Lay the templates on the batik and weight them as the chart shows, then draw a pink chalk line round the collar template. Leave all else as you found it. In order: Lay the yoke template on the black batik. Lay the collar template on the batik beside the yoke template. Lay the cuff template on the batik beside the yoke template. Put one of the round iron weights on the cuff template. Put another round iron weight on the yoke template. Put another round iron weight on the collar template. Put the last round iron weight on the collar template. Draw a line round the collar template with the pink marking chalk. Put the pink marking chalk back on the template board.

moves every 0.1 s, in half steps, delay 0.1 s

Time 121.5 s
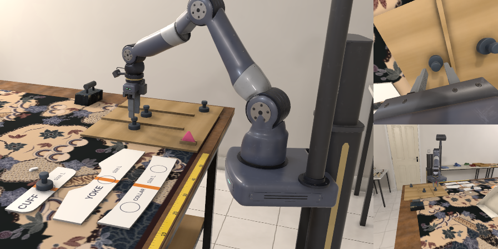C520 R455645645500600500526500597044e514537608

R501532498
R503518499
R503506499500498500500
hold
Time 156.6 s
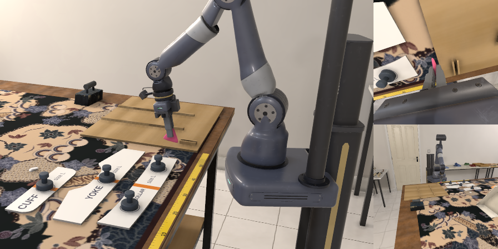C520 R485643596514599497525500597006e532521585

R420512444506502525500
R431520450505502521500
R460524471503500514500
R484524490
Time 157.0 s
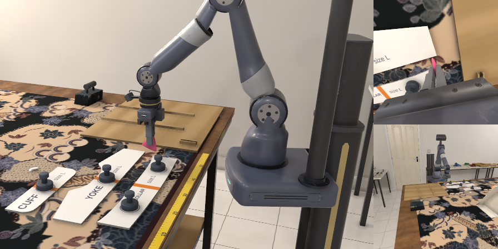C520 R473648587501600500525499597006e527523581

R498514499
hold
R502500501
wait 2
R502504501
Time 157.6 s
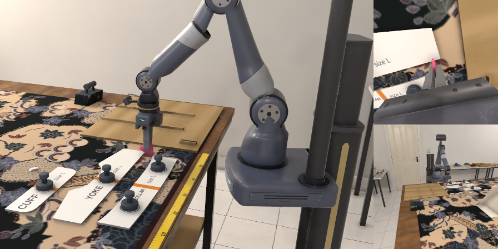C520 R473649587501600500525500597006e525524581

R502508501
R501508503
R502504501
R511504498
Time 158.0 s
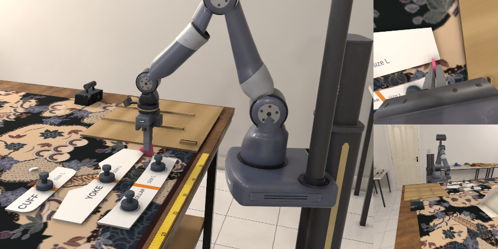C520 R473650587501600500525500597006e524524581

R521504495
R528504493
R528504493
R530504494
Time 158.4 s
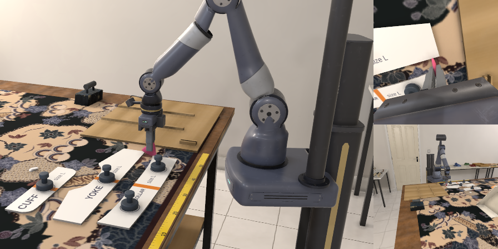C520 R477650586500600500525500597006e527523581

R531504492
R531504492
R528504493
R528504493
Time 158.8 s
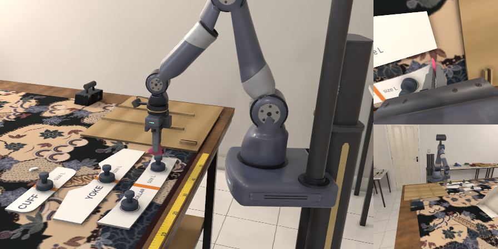C520 R481650585500600500525500597006e530521580

R530504494
R530504494
R528504493
R528504493
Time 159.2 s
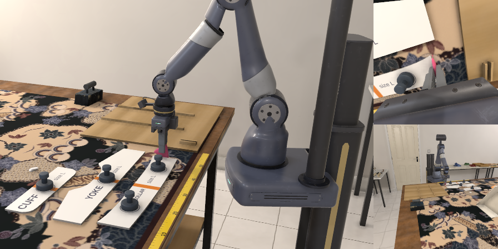C520 R487650584500600500525500597006e533520579

R531504492
R531504492
R528506493
R528506493
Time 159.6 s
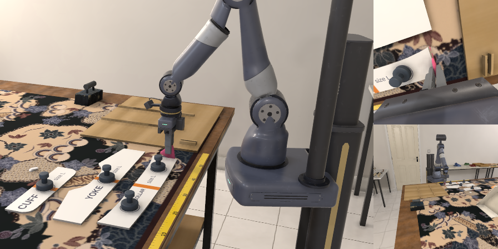C520 R492650582500600500525500597006e537519579

R528504493
R521498495
R507492498500506500500
R483484511500532500500
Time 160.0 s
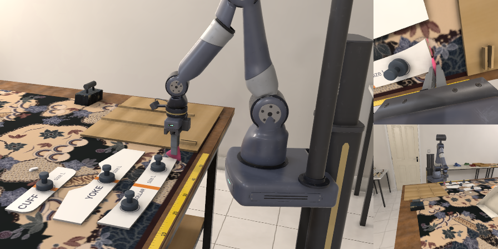C520 R496649581500600500527500596006e539518578

R463482521500562500500
R455488524500580500500
R453492525500588500500
R453496525499592502500
